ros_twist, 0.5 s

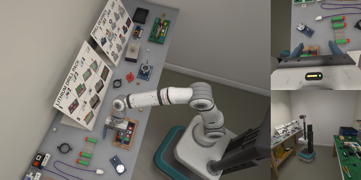R 475 403 92, -21 57 -79, 94 34 0, 90. Camera 248 608 1187, 25 -42 -88, -81 -58 5

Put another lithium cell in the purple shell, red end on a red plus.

twist: {linear: {x: 0.116, y: 0.205, z: 0.012}, angular: {x: 0.00, y: 0.01, z: 0.04}}
gripper: {position: 0.090}
